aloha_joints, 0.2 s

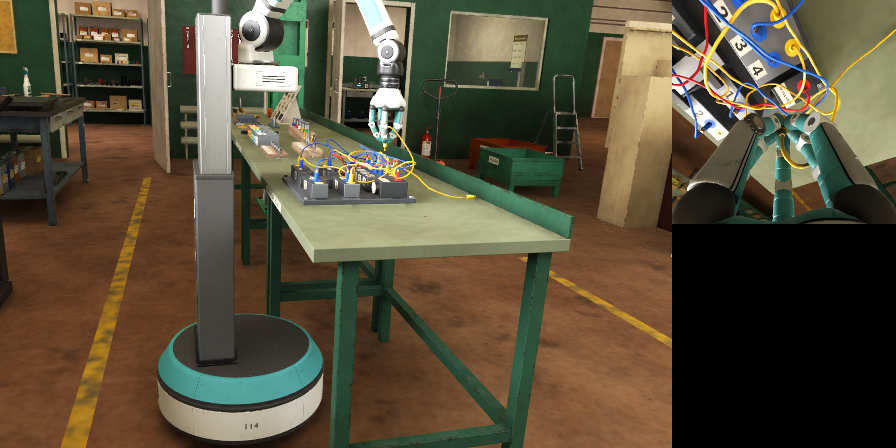R joints 39 31 119 1 29 44, 409 -284 1057, 0 0 -100, 11 -99 0, 8, tips 0 -14 149, 12 -3 146, 6 9 149, -8 9 148, -13 -3 146. Torso joints 893. Base. Camera -199 -1938 1259, 26 93 -26, 97 -26 4
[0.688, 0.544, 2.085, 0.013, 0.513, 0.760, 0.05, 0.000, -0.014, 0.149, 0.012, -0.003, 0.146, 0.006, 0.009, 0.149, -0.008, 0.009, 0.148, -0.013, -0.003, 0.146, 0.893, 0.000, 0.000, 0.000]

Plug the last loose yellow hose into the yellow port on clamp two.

[0.790, 0.475, 2.216, -0.002, 0.447, 0.400, 0.00, 0.000, 0.001, 0.142, 0.007, -0.001, 0.143, 0.001, 0.000, 0.144, 0.007, 0.007, 0.143, -0.006, -0.004, 0.143, 0.893, 0.000, 0.000, 0.000]
